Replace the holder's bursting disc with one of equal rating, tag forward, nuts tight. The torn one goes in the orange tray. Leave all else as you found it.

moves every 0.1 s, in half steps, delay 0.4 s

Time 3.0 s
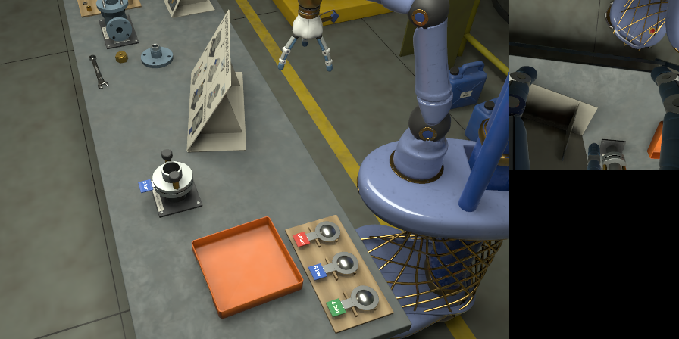C546 R533734588499600500495500400142t500418647i571541647m429541647e600665541

hold
R500494500
R500482500e500482500
R500466500e500464500
R500454500e500456500
R500448500e500458500
R500450500e500458500
R500456500e500458500
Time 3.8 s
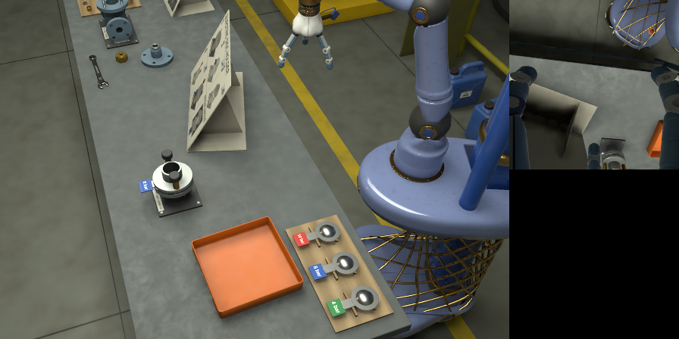C546 R533731588499600500495500400142t500418647i571541647m429541647e600664541

R500460500e500458500
R500460500e500458500
R500460500e500458500
R500468500e500458500
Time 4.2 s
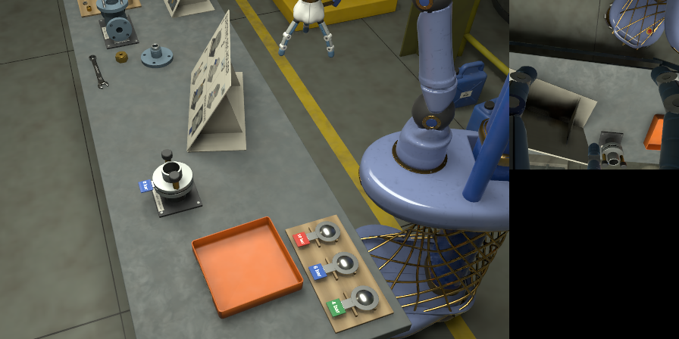C546 R533721588499600500495500400142t500418647i571541647m429541647e601655541

R500482500e500470500
hold
hold
hold
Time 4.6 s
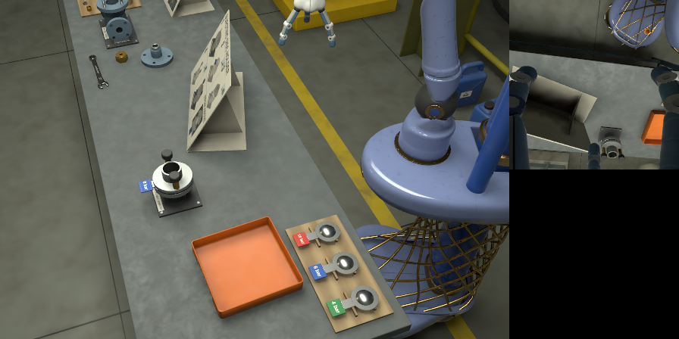C546 R533712588499600500495500400142t500418647i571541647m429541647e600646541

hold
hold
B499501500
B498503499
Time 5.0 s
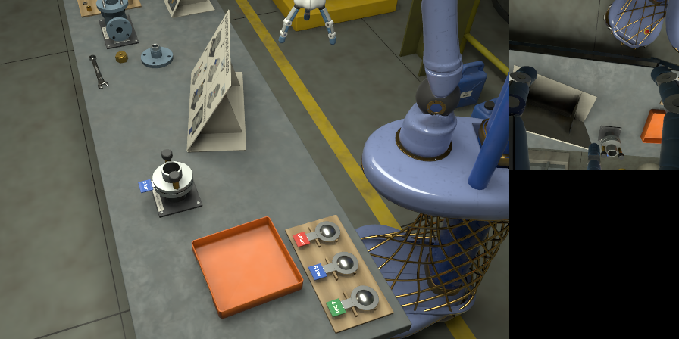C546 R533711588499600500495500400142t500418647i571541647m429541647e600642541

B497506498
B495509497
B493513496
B491516495
B489518494
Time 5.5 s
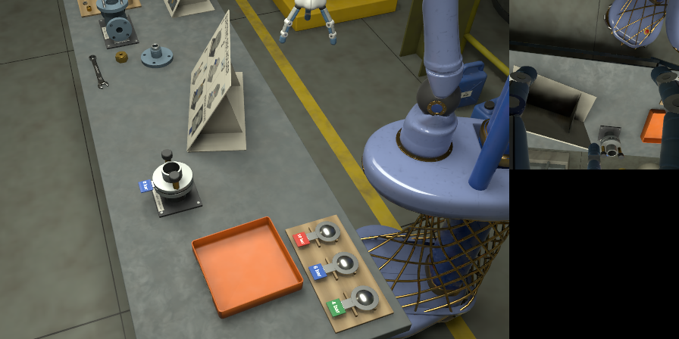C546 R534711587499600500495500400142t500418647i571541647m429541647e601642540

B488521493
B487524492
B485527492
B483529491
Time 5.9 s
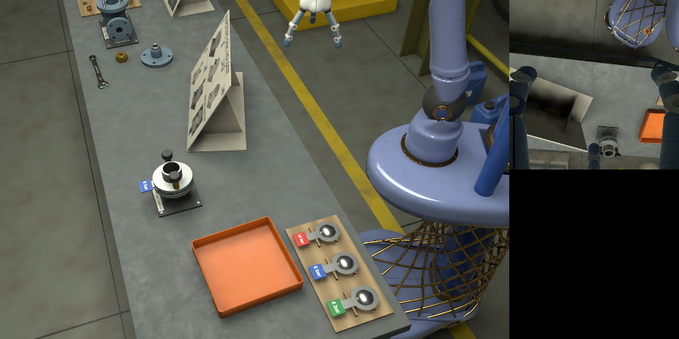C546 R538711582499600500493500400142t500418647i571541647m429541647e603642535

B482531490
B482533489
B481535489
B479537488
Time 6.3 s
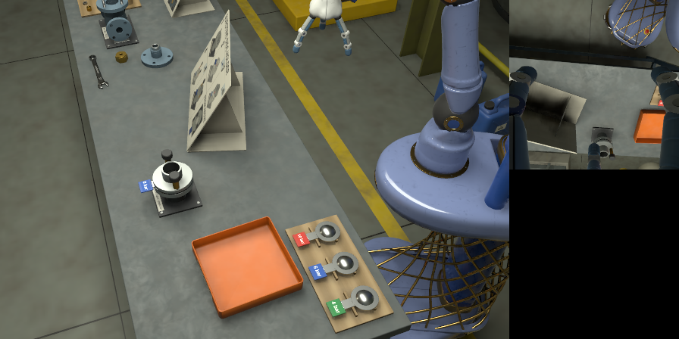C546 R544711573499600500491500400142t500418647i571541647m429541647e609642526

B478539487
B477541487
B477541487
B476542486
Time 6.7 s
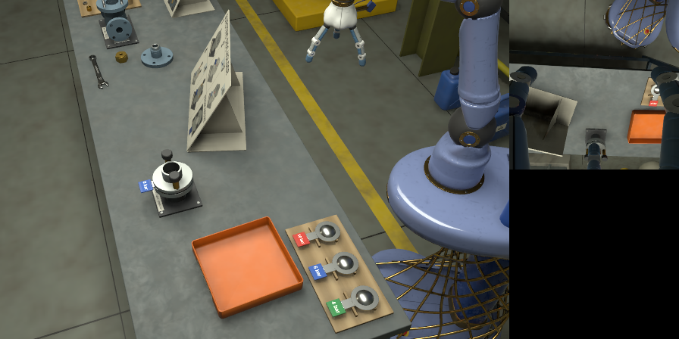C546 R553711562499600500488500401142t500418647i571541647m429541647e616642512

B476543486
B475544486
B475545486
B475545486
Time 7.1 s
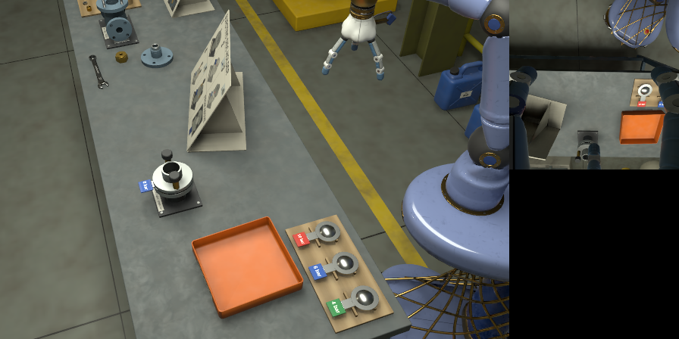C546 R563711547499600500484500401142t500418647i571541647m429541647e624642495

B475544486
B475544486
B476544486
B476543486
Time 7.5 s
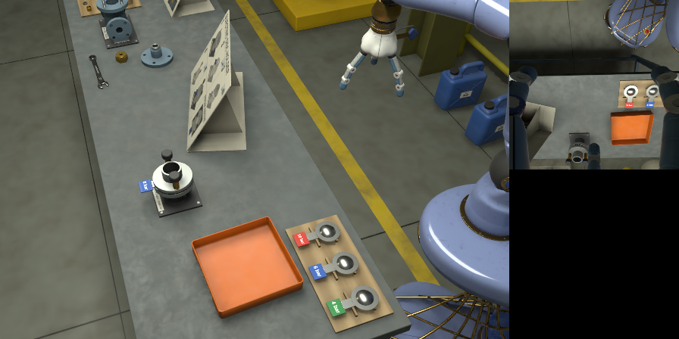C546 R575711528499600500479500402142t500418647i571541647m429541647e634642471

B476542487
B477541487
B478539487
B479538488
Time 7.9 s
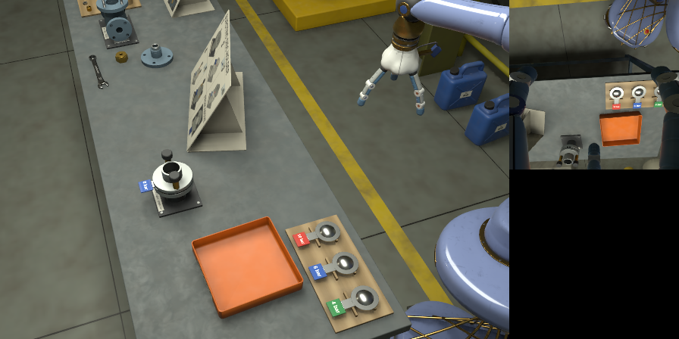C546 R583711513499600500476500403142t500418647i571541647m429541647e639642457

B480536488
B481534489
B481532490
B483530491
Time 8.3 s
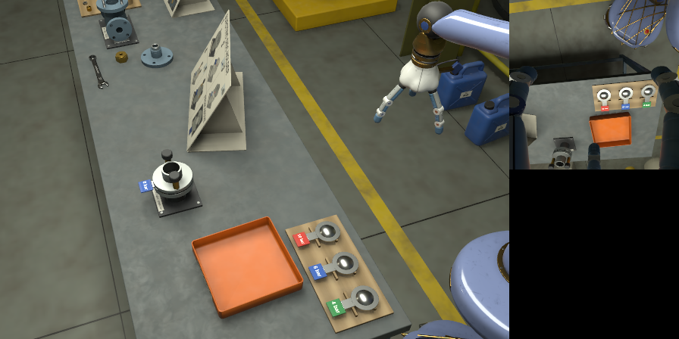C546 R591711498499600500472500404142t500418647i571541647m429541647e645642438

B484528491
B486525492
B487523493
B489520493
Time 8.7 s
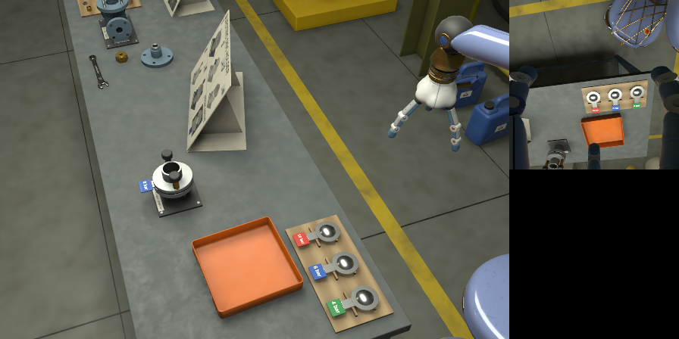C546 R597711484499600500469500405142t500418647i571541647m429541647e649642423

R500500500 B490517494
B492514496
B494511497
B496508497
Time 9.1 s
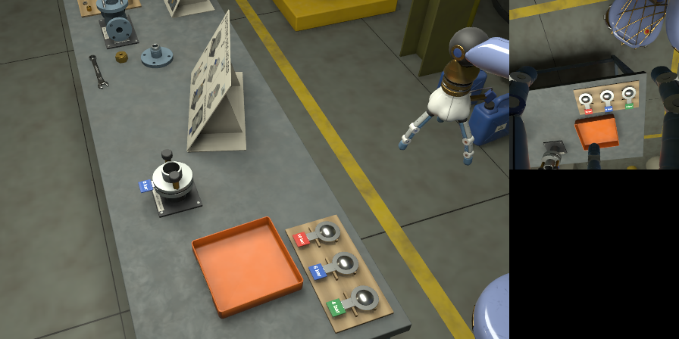C546 R602711474499600500467500406142t500418647i571541647m429541647e652642411

B497504498
hold
hold
hold
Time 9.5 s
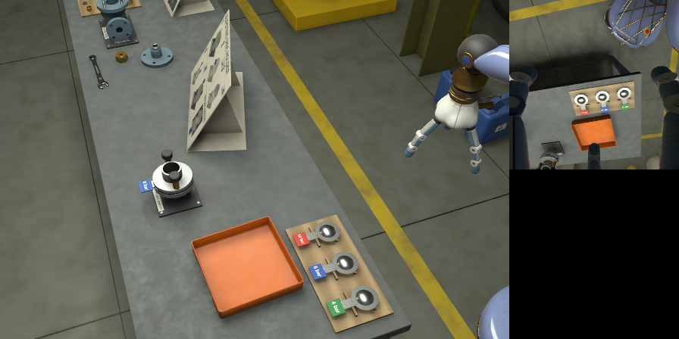C546 R604711468499600500465500406142t500418647i571541647m429541647e654642404

hold
hold
hold
hold
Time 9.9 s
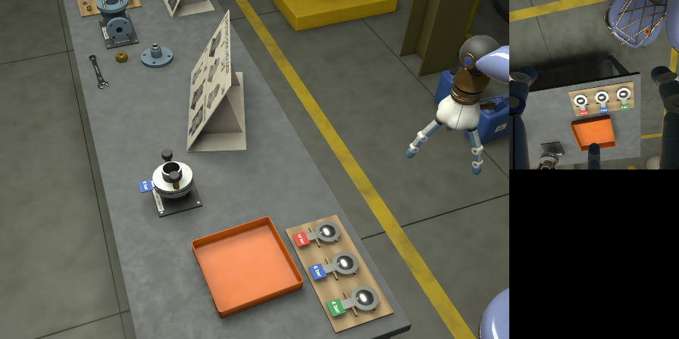C546 R604711468499600500465500406142t500418647i571541647m429541647e654642403

B500501500
B501503498
B502507496
B503510495
B504513493
B505517491
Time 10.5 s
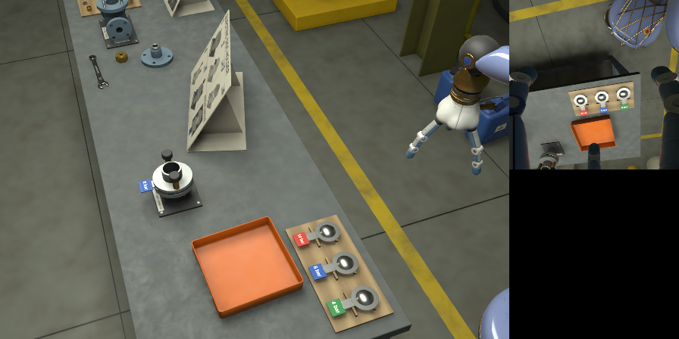C546 R604711468499600500465500406142t500418647i571541647m429541647e654642403

B506520489
B507523488
B508527486
B510530484
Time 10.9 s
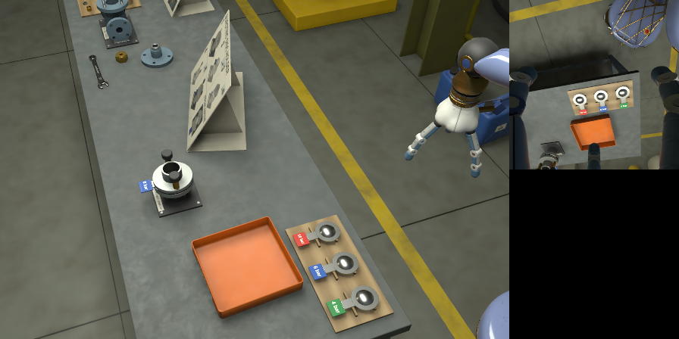C546 R603711466499600500464500407142t500418647i571541647m429541647e652642400

B511533482
B511536481
B512539480
B513542478
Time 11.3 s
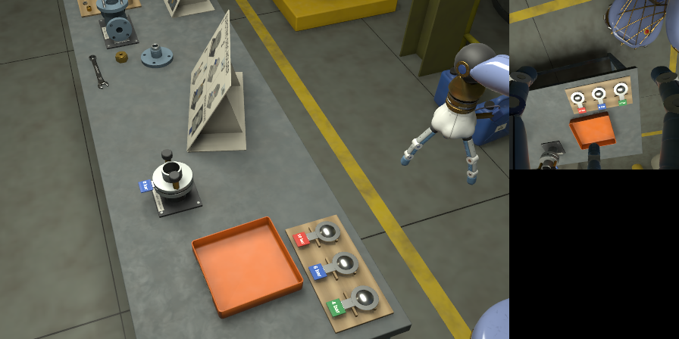C546 R600711461499600500461500408142t500418647i571541647m429541647e646642393

B514545476
B515547475
B516549474
B517552472
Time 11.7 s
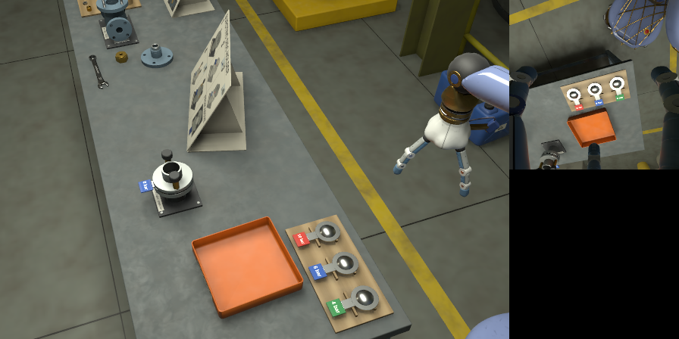C546 R595711453499600500455500410142t500418647i571541647m429541647e637642383

B518554471
B518557470
B519559469
B520560468
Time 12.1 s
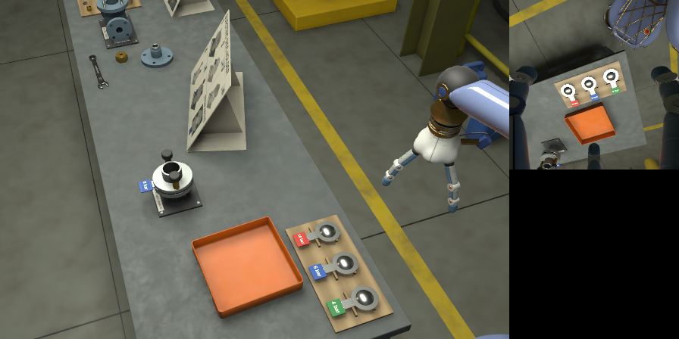C546 R587711443499600500449500414142t500418647i571541647m429541647e624642370

B521562467
B521564466
B521565465
B522567464
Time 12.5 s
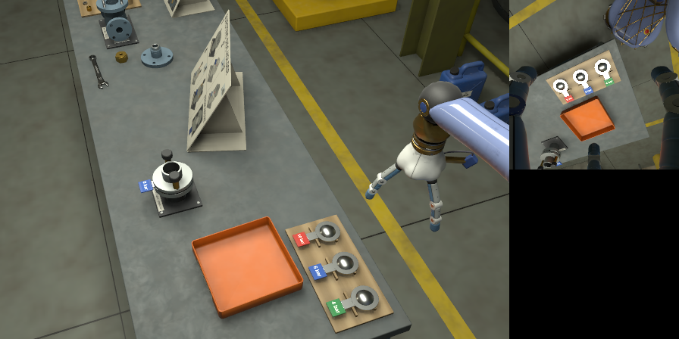C546 R576711431499600500441500419142t500418647i571541647m429541647e607642356

B523568464
B523569463
B523569463
B523570462
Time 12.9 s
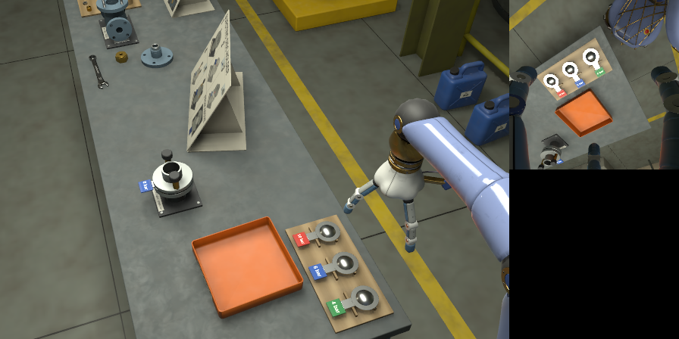C546 R563711420500600501434500425142t500418647i571541647m429541647e586642341

B523571462
B524572462
B524572462
B524572462
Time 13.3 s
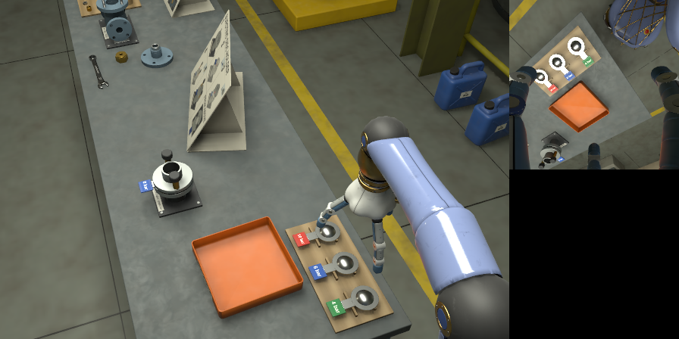C546 R548711409500600501426500433142t500418647i571541647m429541647e562642329

B524572462
B524572462
B524571462
B524571462
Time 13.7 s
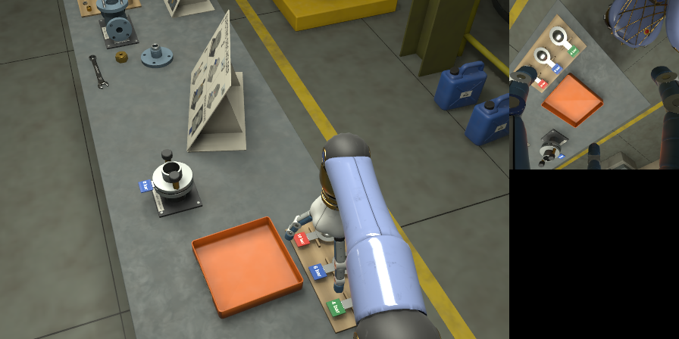C546 R531711399500600501419500442142t500418647i571541647m429541647e536642318

B523570462
B523569463
B523568464
B522568464
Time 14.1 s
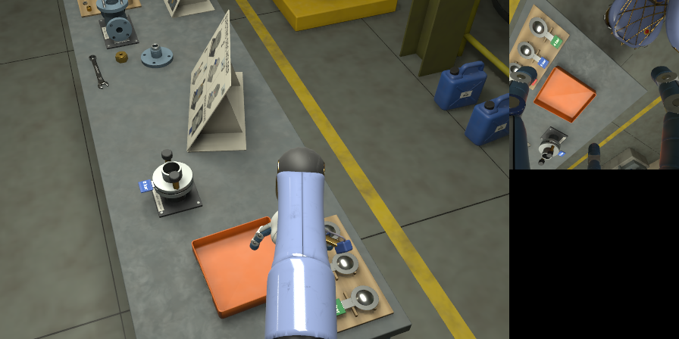C546 R513711392500600501413500451142t500418647i571541647m429541647e509642310

B521566465
B521564466
B521563466
B520560468
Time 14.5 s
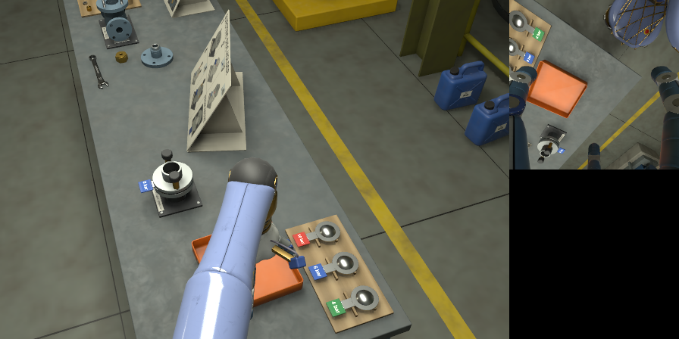C546 R495711387500600501408500461142t500418647i571541647m429541647e482642306

B519559469
B519557470
B518555471
B517552472
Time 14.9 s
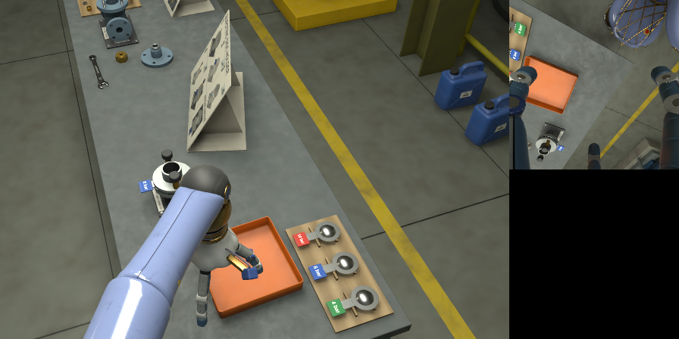C546 R478711383500600501404500471142t500418647i571541647m429541647e456642304

B516550473
B515548474
B514545476
B514542478
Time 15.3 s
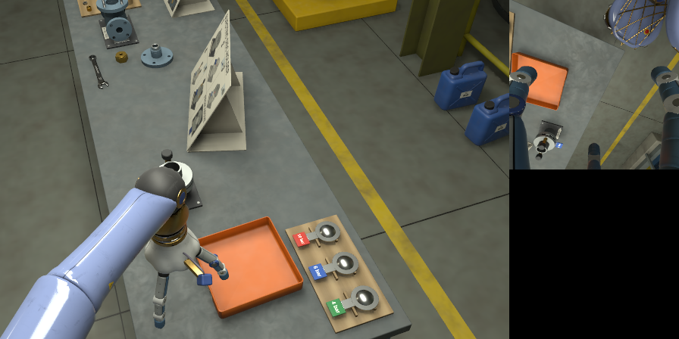C546 R462711382500600501402500480142t500418647i571541647m429541647e433642306

B513540479
B512537480
B510534482
B509531484
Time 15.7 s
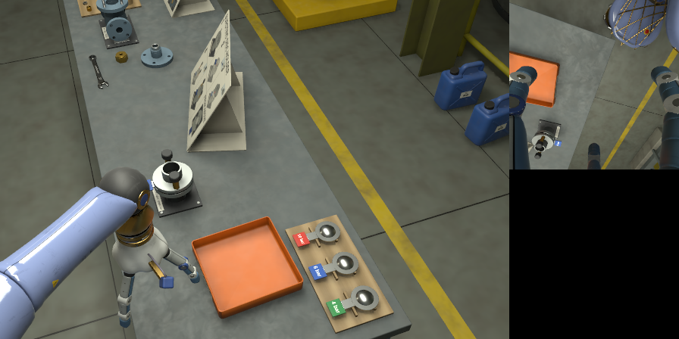C546 R449711382500600501401500488142t500418647i571541647m429541647e415642308

B508527486
B508524487
B507521489
B505518491
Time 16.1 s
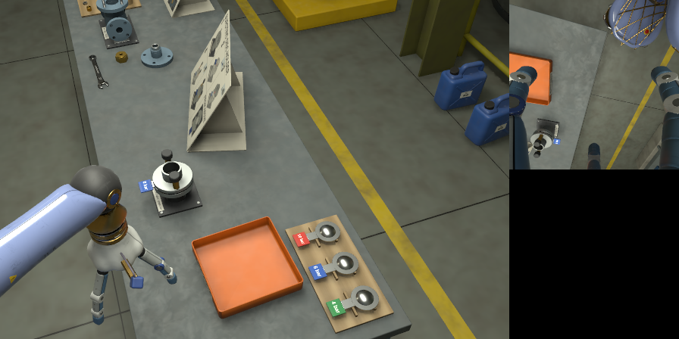C546 R439711383500600501400500493142t500418647i571541647m429541647e400642311

B504514492
B504511494
B503508496
hold
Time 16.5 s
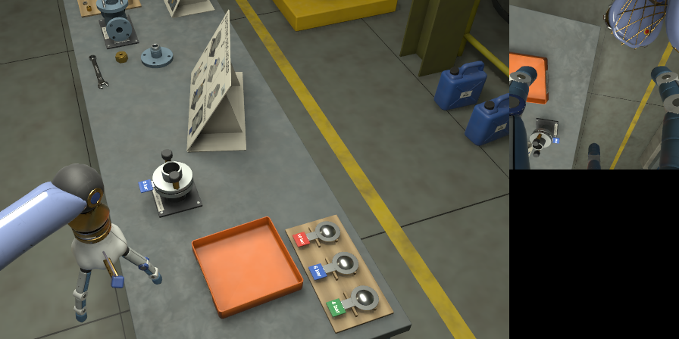C546 R431711384500600501400500498142t500418647i571541647m429541647e389642314

hold
hold
hold
hold
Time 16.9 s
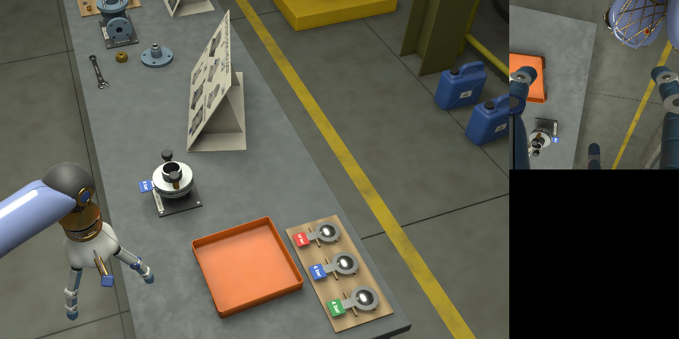C546 R429711384500600501400500499142t500418647i571541647m429541647e386642315

hold
hold
B502502496
B506505489
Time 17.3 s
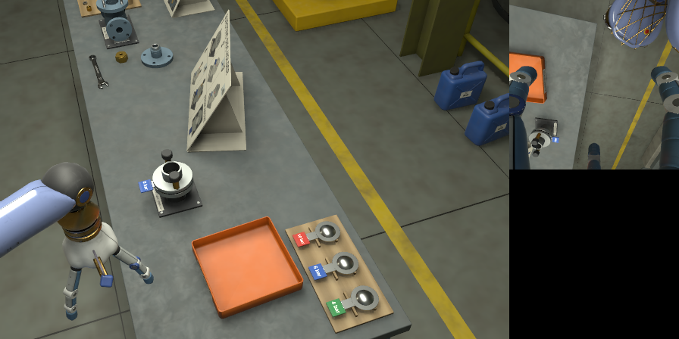C546 R429711384500600501400500499142t500418647i571541647m429541647e386642315

B511508482
B516512474
B521515465
B526518457
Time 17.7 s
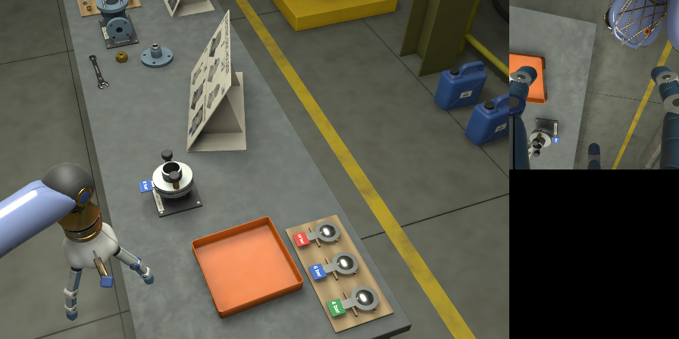C546 R429711384500600501400500500142t500418647i571541647m429541647e386642315

B530521450
B534524444
B537526438
B541529432
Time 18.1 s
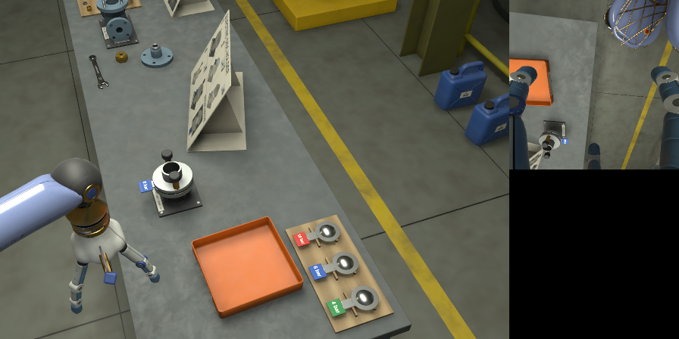C546 R433711387500600501400500509142t500418647i571541647m429541647e384642321

B545530427
B547532424
B549533421
B550533419
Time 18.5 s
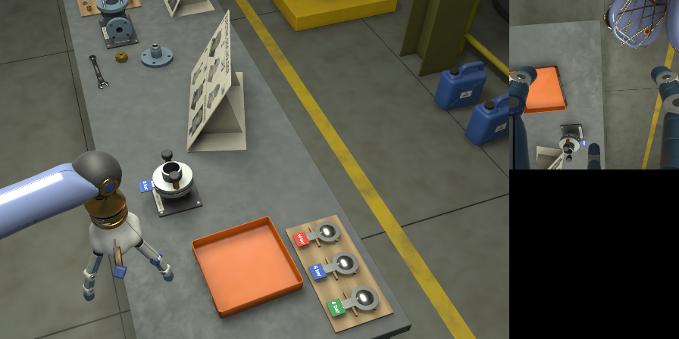C546 R440711391500600501403500526142t500418647i571541647m429541647e380642334

B551534417
B551534416
B552534416
B551534417
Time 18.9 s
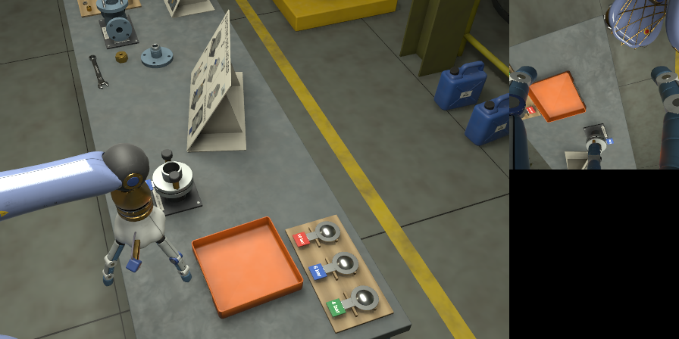C546 R450711395501600501412500547142t500418647i571541647m429541647e379642352

B549534419
B548532422
B546531426
B543529430
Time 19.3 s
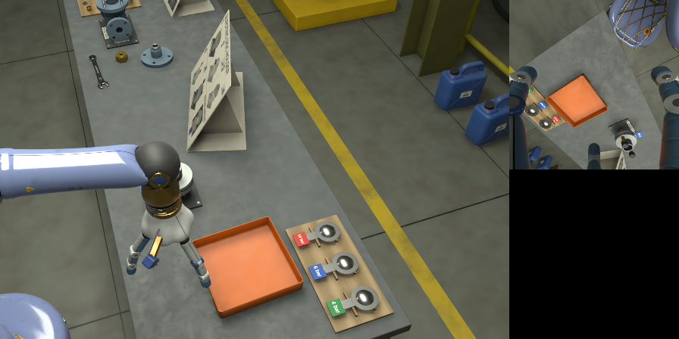C546 R463711396501600500426500568142t500418647i571541647m429541647e383642372

B540527435
B536525441
B532523447
B527520454
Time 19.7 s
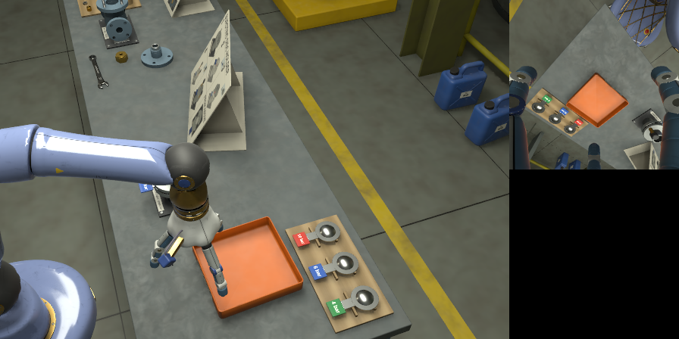C546 R474711395501600500444500583142t500418647i571541647m429541647e391642390

B523517461
B519513469
B514510477
B509507485
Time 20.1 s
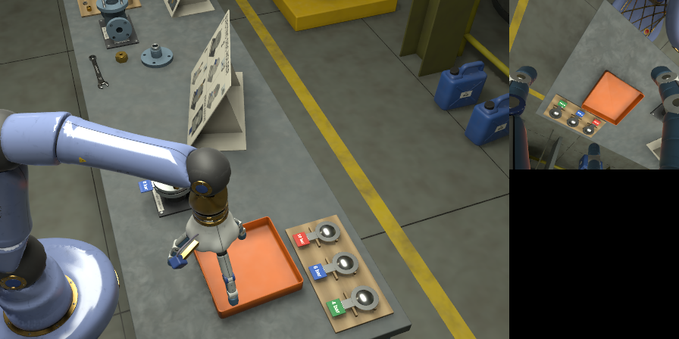C546 R482711392501600500458500591142t500418647i571541647m429541647e400642401

hold
hold
hold
hold
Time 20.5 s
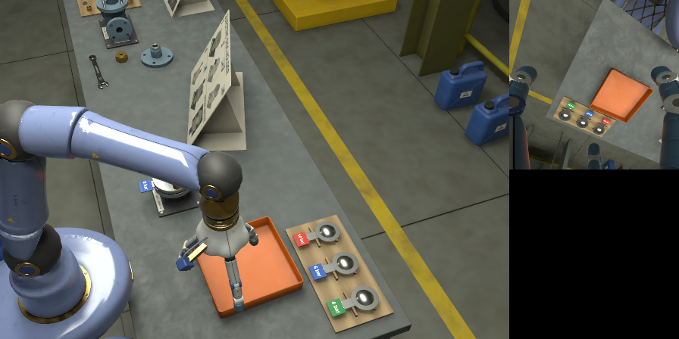C546 R486711390501600500466500594142t500418647i571541647m429541647e406642407

hold
hold
R495504513500512500500t500502500i498499500m502499500
R490510528500526503500t500508500i493496500m507496500
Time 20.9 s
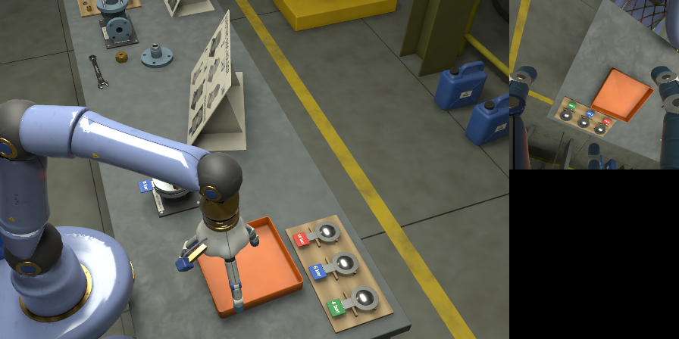C546 R486711390501600500467500594142t500418647i571541647m429541647e406642408

R481520550500548503500t500512500i490494500m510494500
R475528570500568500500t500511500i491495500m509495500
R468534586499586499500t500508500i491495500m509495500
R465538595500596500500t500506500i491495500m509495500
